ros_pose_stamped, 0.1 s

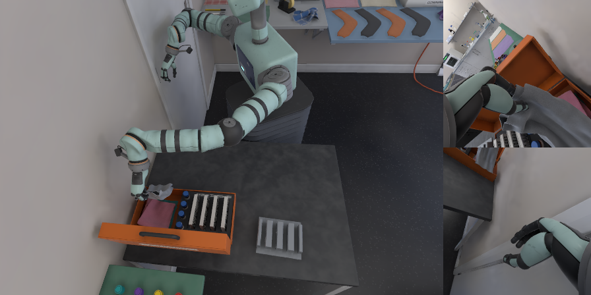R 426 -180 222, 0 0 -100, 88 47 0, 24, tips 13 21 105, 18 57 105, 4 58 105. L 653 420 240, -2 -4 -100, -37 -93 4, 0, tips 14 -30 106, 18 -42 105, 5 -39 106. Base. Camera 475 886 1010, -14 -58 -80, -94 33 -8
right_pose: {position: {x: 0.4262, y: -0.1804, z: 0.2218}, orientation: {x: 0.516, y: 0.857, z: -0.002, w: 0.001}}
right_gripper: {position: 0.0241}
right_thumb: {thumb_x: 0.0129, thumb_y: 0.0208, thumb_z: 0.1046}
right_index: {index_x: 0.0180, index_y: 0.0572, index_z: 0.1055}
right_middle: {middle_x: 0.0035, middle_y: 0.0577, middle_z: 0.1052}
left_pose: {position: {x: 0.6535, y: 0.4197, z: 0.2402}, orientation: {x: 0.982, y: -0.189, z: -0.004, w: 0.021}}
left_gripper: {position: 0.0000}
left_thumb: {thumb_x: 0.0138, thumb_y: -0.0301, thumb_z: 0.1055}
left_index: {index_x: 0.0181, index_y: -0.0416, index_z: 0.1053}
left_middle: {middle_x: 0.0050, middle_y: -0.0391, middle_z: 0.1062}
base: {forward: 0.0000, left: 0.0000, turn_left: 0.000}

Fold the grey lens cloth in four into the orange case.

right_pose: {position: {x: 0.4261, y: -0.1804, z: 0.2219}, orientation: {x: 0.516, y: 0.857, z: -0.001, w: 0.001}}
right_gripper: {position: 0.0244}
right_thumb: {thumb_x: 0.0129, thumb_y: 0.0207, thumb_z: 0.1046}
right_index: {index_x: 0.0184, index_y: 0.0568, index_z: 0.1052}
right_middle: {middle_x: 0.0036, middle_y: 0.0583, middle_z: 0.1050}
left_pose: {position: {x: 0.6573, y: 0.4279, z: 0.2404}, orientation: {x: 0.980, y: -0.196, z: -0.001, w: 0.025}}
left_thumb: {thumb_x: 0.0157, thumb_y: -0.0548, thumb_z: 0.0955}
left_index: {index_x: 0.0160, index_y: -0.0276, index_z: 0.0990}
left_middle: {middle_x: 0.0043, middle_y: -0.0311, middle_z: 0.1015}
base: {forward: 0.0001, left: -0.0001, turn_left: 0.000}
